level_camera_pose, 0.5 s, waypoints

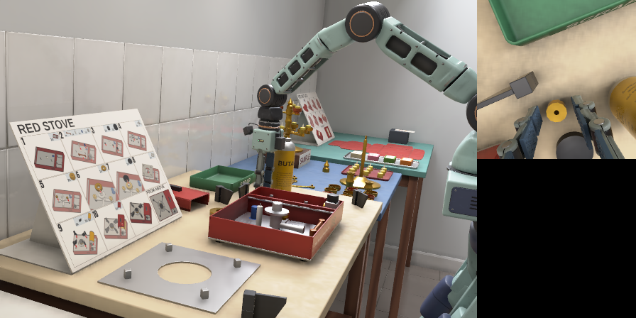R 105 383 1510, -1 100 0, 47 0 88, 44. Base. Camera 1236, 2 19 98, 100 -8 0
R526596627499600500547500588044 B500500500

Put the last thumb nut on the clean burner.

R526596627499600500547500588014
